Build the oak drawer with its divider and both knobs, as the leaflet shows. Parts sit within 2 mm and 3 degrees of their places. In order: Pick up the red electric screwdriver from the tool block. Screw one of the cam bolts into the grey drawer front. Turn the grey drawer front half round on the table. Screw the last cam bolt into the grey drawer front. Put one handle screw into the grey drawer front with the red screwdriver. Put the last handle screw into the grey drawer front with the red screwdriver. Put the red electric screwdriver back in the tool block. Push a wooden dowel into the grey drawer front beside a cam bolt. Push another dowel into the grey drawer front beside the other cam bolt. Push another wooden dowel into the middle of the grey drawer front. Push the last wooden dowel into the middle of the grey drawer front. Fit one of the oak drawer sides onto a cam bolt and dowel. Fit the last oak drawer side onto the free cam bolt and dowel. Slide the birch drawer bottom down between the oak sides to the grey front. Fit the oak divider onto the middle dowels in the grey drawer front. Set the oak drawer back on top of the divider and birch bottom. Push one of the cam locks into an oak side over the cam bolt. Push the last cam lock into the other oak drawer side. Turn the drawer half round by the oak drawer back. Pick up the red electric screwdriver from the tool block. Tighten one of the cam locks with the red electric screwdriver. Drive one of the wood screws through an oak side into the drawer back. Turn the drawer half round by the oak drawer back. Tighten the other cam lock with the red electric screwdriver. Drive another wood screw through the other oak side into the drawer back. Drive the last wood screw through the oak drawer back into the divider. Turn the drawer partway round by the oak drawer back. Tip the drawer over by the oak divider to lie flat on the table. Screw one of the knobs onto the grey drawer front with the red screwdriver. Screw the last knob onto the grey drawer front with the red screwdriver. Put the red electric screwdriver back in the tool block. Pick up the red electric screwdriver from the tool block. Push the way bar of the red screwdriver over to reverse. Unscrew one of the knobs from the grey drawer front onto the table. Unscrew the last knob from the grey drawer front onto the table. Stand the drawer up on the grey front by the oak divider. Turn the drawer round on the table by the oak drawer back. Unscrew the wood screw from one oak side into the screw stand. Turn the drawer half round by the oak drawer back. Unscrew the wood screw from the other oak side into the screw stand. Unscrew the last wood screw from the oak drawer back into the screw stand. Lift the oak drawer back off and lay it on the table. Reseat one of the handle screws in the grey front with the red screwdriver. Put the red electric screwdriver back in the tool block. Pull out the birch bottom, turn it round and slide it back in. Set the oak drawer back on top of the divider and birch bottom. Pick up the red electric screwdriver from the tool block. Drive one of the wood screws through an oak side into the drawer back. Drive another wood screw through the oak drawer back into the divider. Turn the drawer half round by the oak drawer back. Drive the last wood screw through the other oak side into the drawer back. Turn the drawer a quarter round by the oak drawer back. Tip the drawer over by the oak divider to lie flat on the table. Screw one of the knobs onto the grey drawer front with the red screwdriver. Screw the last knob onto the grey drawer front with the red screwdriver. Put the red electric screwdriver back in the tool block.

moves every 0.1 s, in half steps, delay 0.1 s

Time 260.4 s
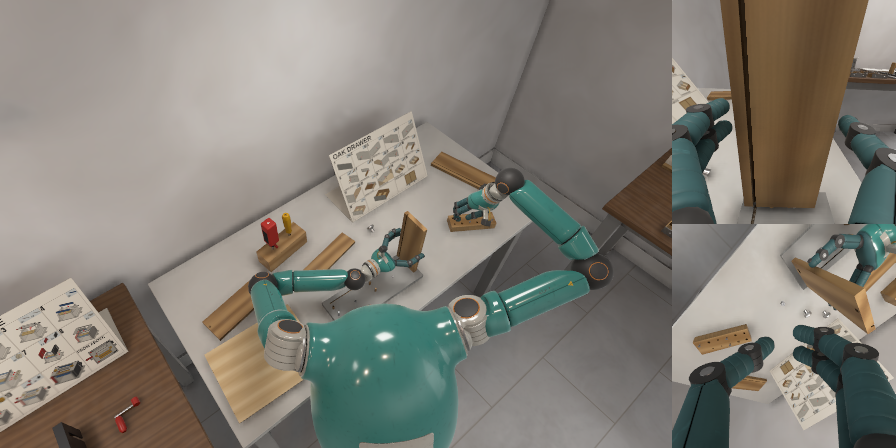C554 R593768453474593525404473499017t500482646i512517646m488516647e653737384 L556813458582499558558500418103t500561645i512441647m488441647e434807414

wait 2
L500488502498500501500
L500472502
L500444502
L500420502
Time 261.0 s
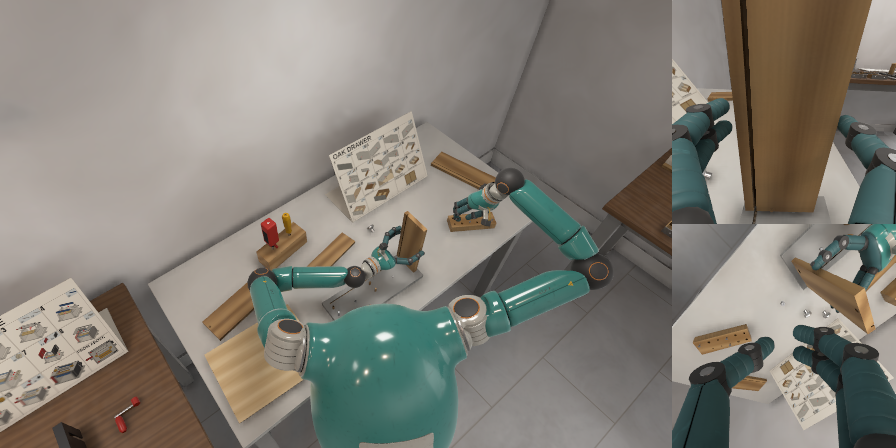C554 R593768454474593525404473499017t500482646i512517646m488516647e653737384 L556808458582500557557499418102t500560645i512441647m488441647e434803416

L500404500
L500402500
L500402500e500392533
L500406500t500496500i500504500m500504500e505352532
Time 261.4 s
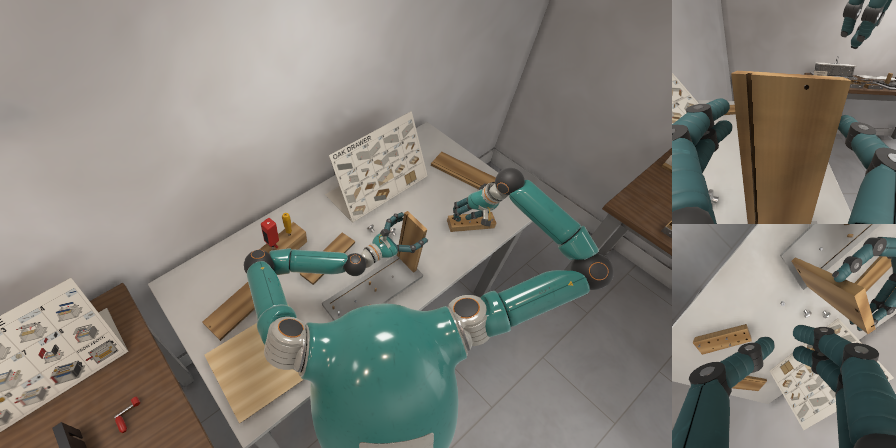C554 R593768454474593525404473499017t500482646i512517646m488516647e653737384 L556791458582500557557499418102t500560645i512441647m488441647e433787422

L500426500t500488500i500512500m500512500e512356519
L502448500i500512500m500512500e513390507
L505480495t500491500i500512500m500512500e514444503
L509500488t500495500i500505500m500505500e513484505
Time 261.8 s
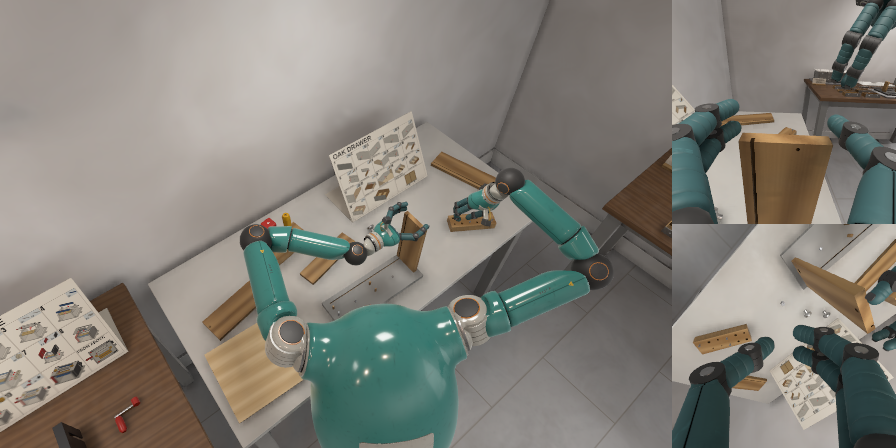C554 R594768453473593525404473499017t500482646i512517646m488516647e653737384 L556775458582500558557500418084t500551645i512450647m488450646e435760427

L515510481t500496500i500505500m500505500e519504507
L520514476t500495500i500505500m500505500
L517508479t500500501
L511508486t500483498i500516498m500517498
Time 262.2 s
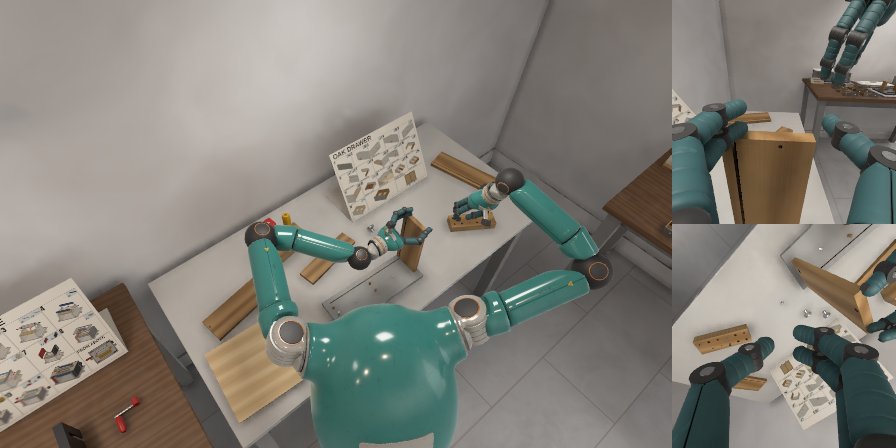C554 R593768453474593525404473499017t500482646i512517646m488516647e653737384 L560776453582500557557500418070t500545645i512458647m488457646e438758428

L506508493498500500500t500465492i500530494m500531494
Lt500459486i500531492m500534492
Lt500511502i500488502m500490502
Lm500476504
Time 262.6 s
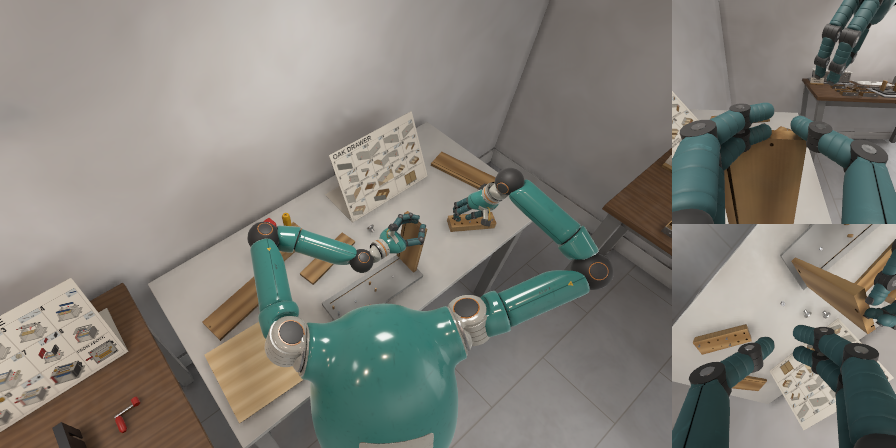C554 R593768453474593525404473499017t500482646i512517646m488516647e653737384 L560776452582499558558500418009t500511637i512486641m488484642e440759429

Lm500469504
L499506504m500475501
Li500497500m500481500
L499512506m500486499
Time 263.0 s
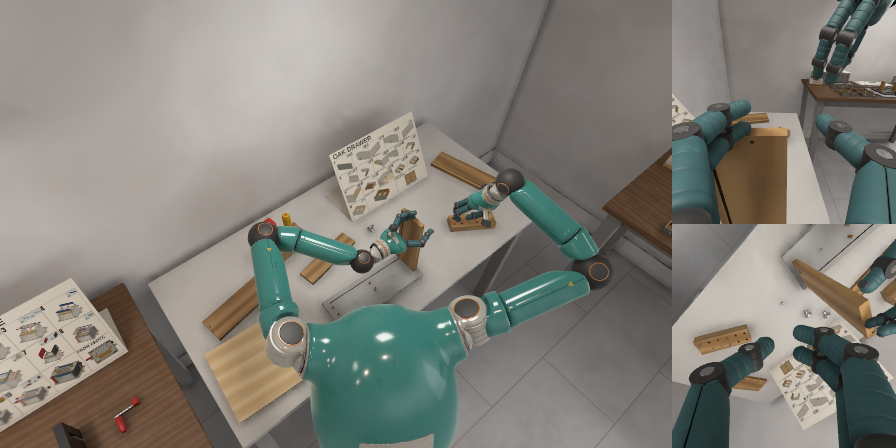C554 R593768453474593525404473499017t500482646i512517646m488516647e654737384 L561776452582499557557500418064t500540646i512461647m488458647e441759429

L499516506m500491499
L499522504m500494500
L499526506m500496500
L497530505m500498500
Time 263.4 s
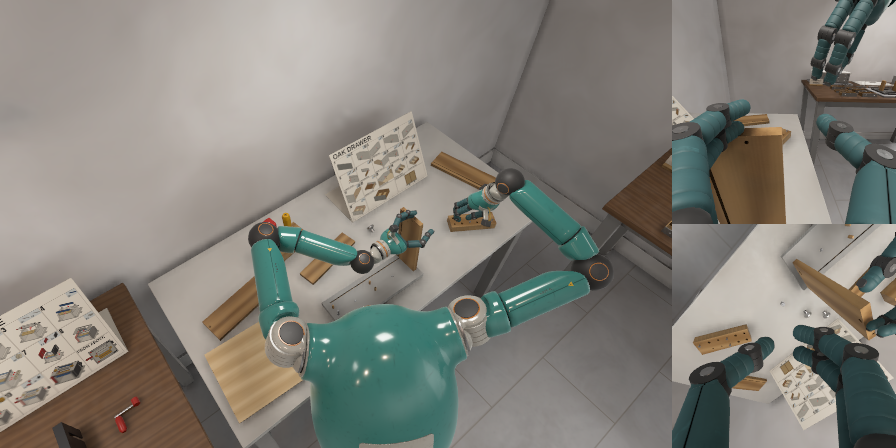C554 R593768453474593525404473499017t500482646i512517646m488516647e653737384 L561776451582498557557502418067t500541646i512460647m488453647e441760429

L496532507m500498500
L498534508m500499500
L498536508m500498500
L496540507m500498500
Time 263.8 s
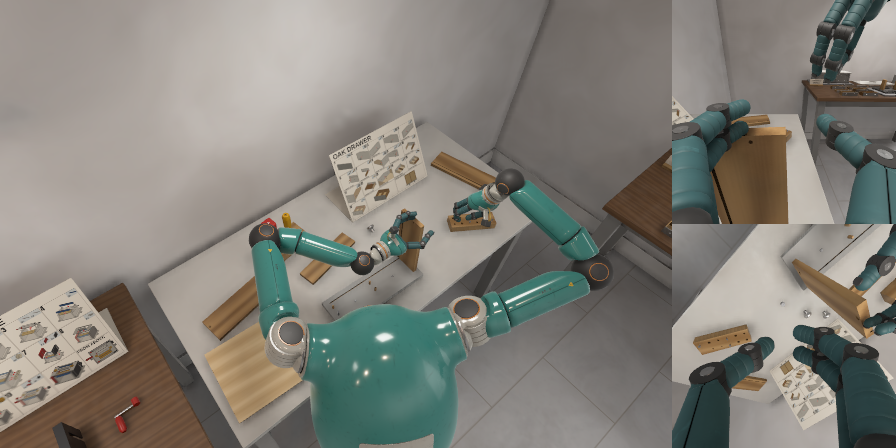C554 R593768453474593525404473499017t500482646i512517646m488516647e653737384 L561777451582497557557503418064t500541646i512460647m488458647e441761429

L496542509
L496544509
L495546511
L495550511
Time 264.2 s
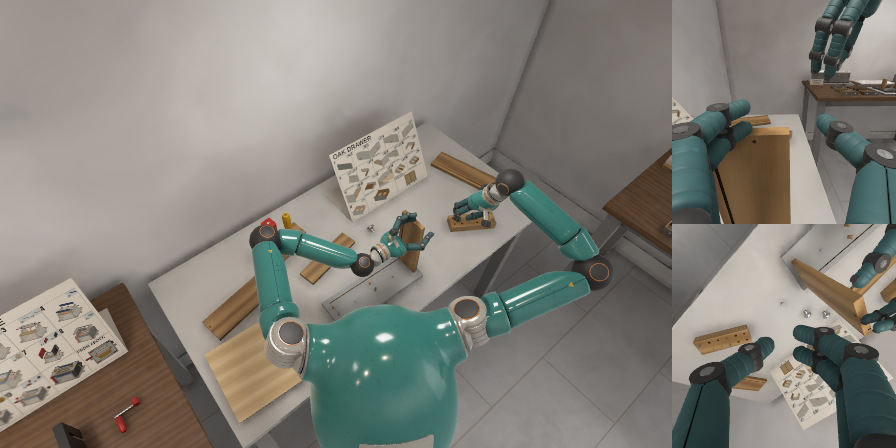C554 R593768453474593525404473499017t500482646i512517646m488516647e654737384 L561778451582496557557505418063t500541646i512460647m488461647e441763429

L495552511
L495554513
R501504506 L501502506500500500500m500492500
hold
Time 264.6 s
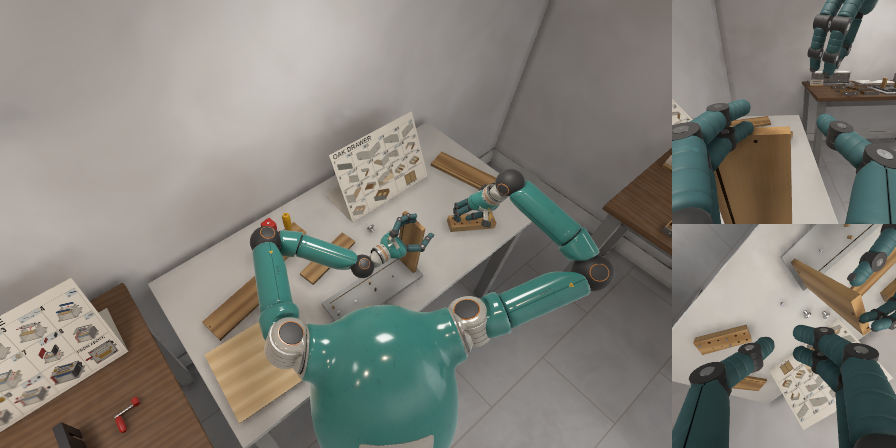C554 R593768453474593525404473499017t500482646i512517646m488516647e654737384 L561779450582495557557506418062t500541646i512460647m488462647e441764429

hold
Lm500499500
hold
Lm500501500
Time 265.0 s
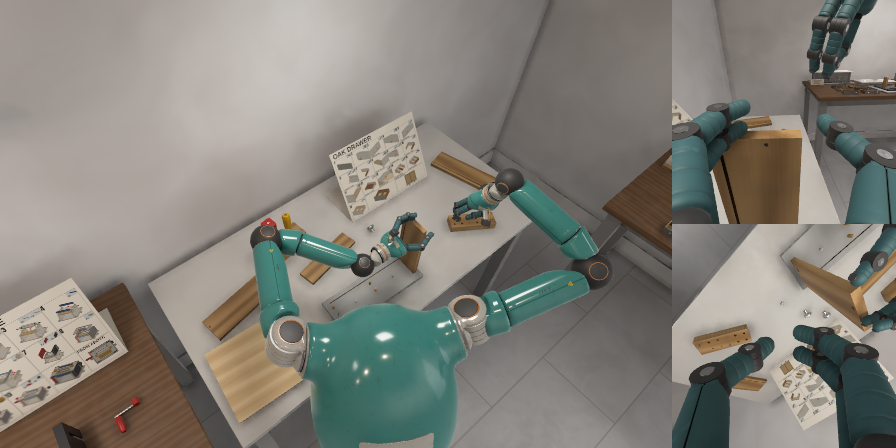C554 R593768454473593525404473499017t500482646i512517646m488516647e653737384 L561779451582495557557507418065t500541646i512460647m488456647e441764429

Lm500502499
L500502502498500500500t500503500i500497500m500500499
L498494501t500511500i500489500m500490499
L498482501t500519500i500481500m500479499
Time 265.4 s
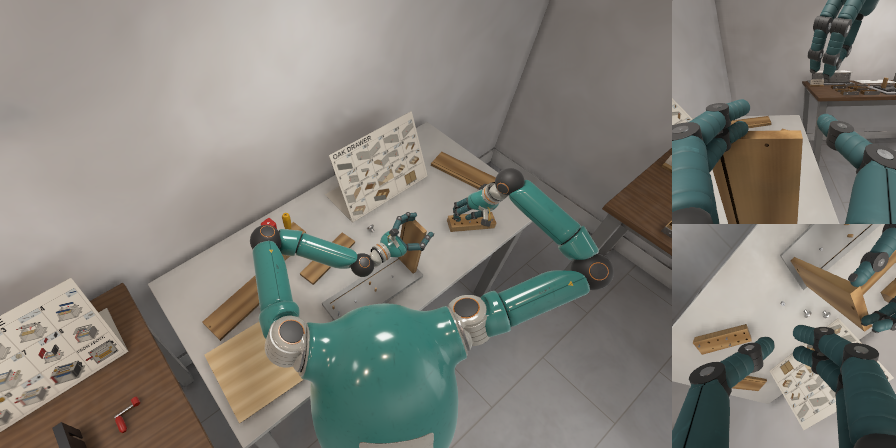C554 R593768453474593525404473499017t500482646i512517646m488516647e654737384 L561778451582496557557506418067t500542646i512459647m488457646e441764429

L484470500503506503500t500521500i500479500m500475499
L462464497510514509500m500486500
L432474492519524517500m500496500
L409494487526534522500
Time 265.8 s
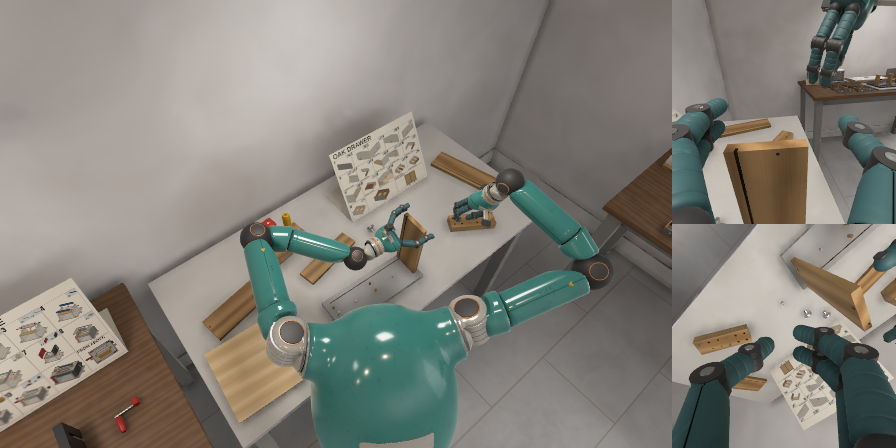C554 R594768454473593525404473499017t500482646i512517646m488516647e654737384 L557773451585496553553510416109t500563646i512439647m488434646e435758427

L403508485527536525500m500502500
L410514483525536524500
L418516483523534524500
L423520488523530524500
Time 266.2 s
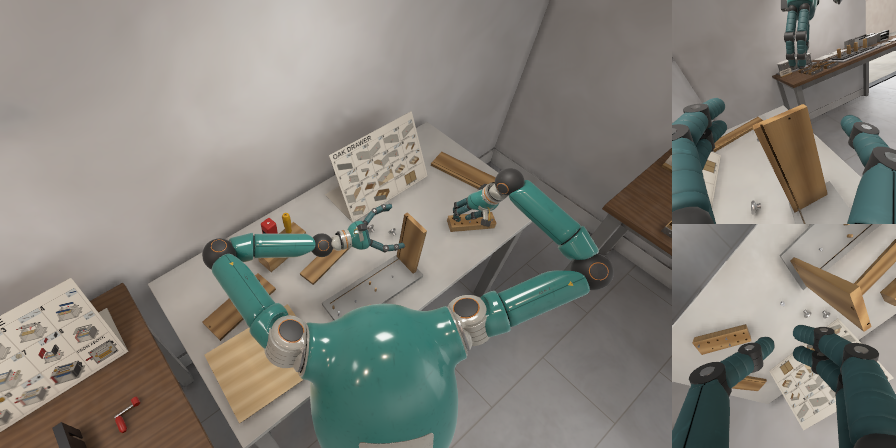C554 R593768453473593525404473499017t500482646i512517646m488516647e654737384 L536773447596505528524537410112t500565646i512436647m488436646e411758413

L428518491522526522500e457598447
L429516489520526519500e470580454
L415520486523532524500e473550457
L403522483529540527500e476520462
